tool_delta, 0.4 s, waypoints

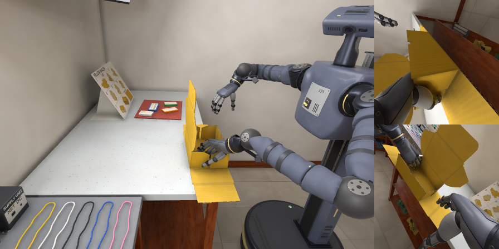R 213 394 1024, -1 100 0, -87 0 -50, 94, tips 15 -7 124, 21 102 125, 4 101 125, -12 102 122, -27 98 105. L 91 502 701, -68 71 -17, 17 -8 -98, 13, tips 13 -39 124, 21 -82 129, 8 -52 122, -12 -65 121, -28 -75 109. Base. Camera 1326, 2 43 90, 100 -4 0

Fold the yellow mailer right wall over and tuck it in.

R425450549502500476500t500500500i500500500m500499500r500500500l500502499 L510502512499499500487t504482493i497495499m498511494r500500500l500500500 B500500500
